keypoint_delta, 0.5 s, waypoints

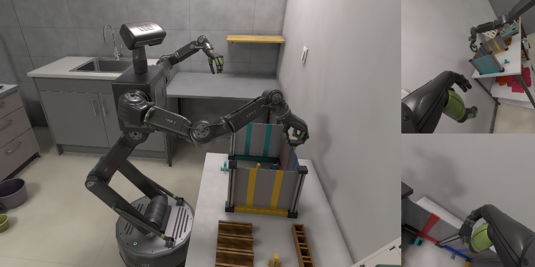R 382 559 899, 4 100 -1, 99 -4 -14, 23, tips 15 27 124, 22 66 125, 7 66 125, -10 42 56, -22 41 52. L 94 456 1540, 19 94 -29, -52 35 78, 44, tips 15 -17 124, 23 -76 125, 6 -76 125, -10 -40 66, -21 -39 60. Base. Camera 793, 0 50 87, 100 0 0

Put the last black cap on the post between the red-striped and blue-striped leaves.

R502504500509499498483501502t501505499i500497499m499498499r500500500l500500500 L501500499498502504502499497t500500500i500500500m500500500r500500500l500500500 B500500500
